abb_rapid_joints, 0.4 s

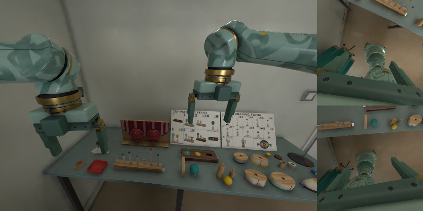R joints 136 37 -103 95 -100 124 -166, 431 -181 499, 0 0 -100, 0 -100 0, 110. L joints 143 44 -110 115 161 -110 101, 368 186 457, 0 0 -100, 0 -100 0, 110. Torso joints 373. Base. Head -3 22. Camera 146 -4 667, 92 -5 -38, -6 -100 0
T_ROB_R: MoveAbsJ [136.0,36.8,-102.5,95.1,-100.2,124.0,-165.7], vmax, fine, tool0;
T_ROB_R: g_MoveTo 110.0;
T_ROB_L: MoveAbsJ [142.9,43.7,-109.7,115.0,161.3,-109.6,100.8], vmax, fine, tool0;
T_ROB_L: g_MoveTo 110.0;
Set_torso [373.5];
Set_base [0.0,0.0,0.0];
Set_head [-3.2,22.4];

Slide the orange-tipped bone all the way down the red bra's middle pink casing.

T_ROB_R: MoveAbsJ [136.0,36.8,-102.6,95.0,-100.3,124.0,-165.8], vmax, fine, tool0;
T_ROB_L: MoveAbsJ [142.8,43.6,-109.7,114.9,161.3,-109.6,100.8], vmax, fine, tool0;
Set_base [46.3,-5.4,-1.4];
